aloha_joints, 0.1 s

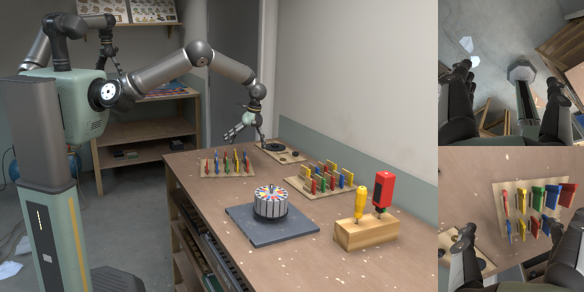R joints -31 126 -10 76 -55 49 -21, 422 -642 136, -8 15 -99, -43 89 17, 126, tips 0 -74 145, 23 103 129, 0 72 147, -23 103 129. L joints 141 12 -144 65 -84 60 -149, 606 239 375, 0 0 -100, 0 -100 0, 126, tips 0 76 145, 23 -74 147, 0 -74 147, -23 -74 147. Torso joints 731. Base. Camera -987 -1121 678, 86 38 -35, 40 -92 -1
[2.460, 0.208, -2.517, 1.130, -1.462, 1.045, -2.604, 1.00, 0.000, 0.076, 0.145, 0.023, -0.074, 0.147, 0.000, -0.074, 0.147, -0.023, -0.074, 0.147, -0.546, 2.207, -0.168, 1.323, -0.967, 0.858, -0.364, 1.00, 0.000, -0.074, 0.145, 0.023, 0.103, 0.129, 0.000, 0.072, 0.147, -0.023, 0.103, 0.129, 0.731, 0.000, 0.000, 0.000]

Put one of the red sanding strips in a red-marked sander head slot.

[2.461, 0.209, -2.516, 1.131, -1.463, 1.045, -2.603, 1.00, 0.000, 0.076, 0.145, 0.023, -0.074, 0.147, 0.000, -0.074, 0.147, -0.023, -0.074, 0.147, -0.590, 2.200, -0.134, 1.324, -0.941, 0.829, -0.343, 0.88, 0.000, -0.064, 0.145, 0.023, 0.103, 0.129, 0.000, 0.062, 0.147, -0.023, 0.103, 0.129, 0.731, 0.000, 0.000, 0.000]
